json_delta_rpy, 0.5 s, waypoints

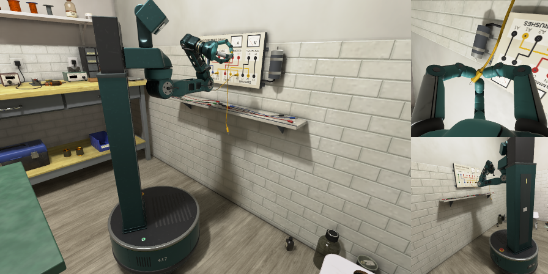R 461 6 1126, 97 -15 -18, 19 95 23, 15, tips 0 -16 136, 13 8 136, -14 8 136. Base. Camera -40 -1054 1133, 30 88 -37, 95 -32 1

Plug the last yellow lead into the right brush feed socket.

{"arm": {"position": {"x": 0.3, "y": 0.2, "z": 40.5}, "grip": 0.00, "thumb": {"thumb_x": 0.0, "thumb_y": 2.2, "thumb_z": -1.1}, "index": {"index_x": -1.3, "index_y": -2.7, "index_z": -1.1}, "middle": {"middle_x": 0.6, "middle_y": -2.3, "middle_z": -0.5}}}
